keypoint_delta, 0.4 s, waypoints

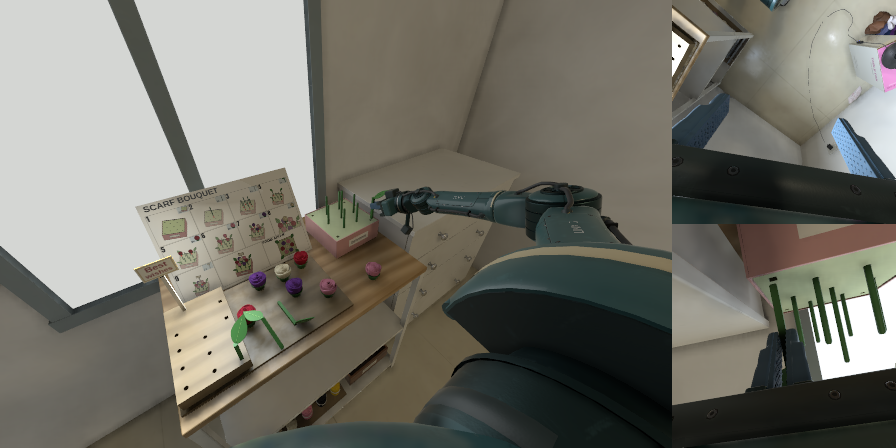R 137 447 701, -52 51 68, -79 0 -61, 7. L -413 236 -88, 1 100 0, -44 1 -90, 110. Base. Head -36 37. Camera 595, 0 60 80, 100 0 0

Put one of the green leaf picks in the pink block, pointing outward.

R499514500495502496506502504
